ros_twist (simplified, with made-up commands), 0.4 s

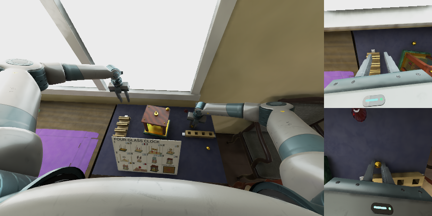R 557 -221 796, -1 1 -100, -20 -98 0, 24. L 656 331 977, 0 0 -100, 11 -99 0, 46. Base. Camera 130 5 1635, 58 4 -81, 7 -100 0

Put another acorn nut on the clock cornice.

right_twist: {linear: {x: -0.008, y: 0.053, z: 0.106}, angular: {x: 0.00, y: 0.00, z: 0.20}}
right_gripper: {position: 0.000}
left_twist: {linear: {x: 0.000, y: 0.000, z: 0.000}, angular: {x: 0.00, y: 0.00, z: 0.00}}
left_gripper: {position: 0.046}
cmd_vel: {linear: {x: 0.000, y: 0.000}, angular: {z: 0.000}}
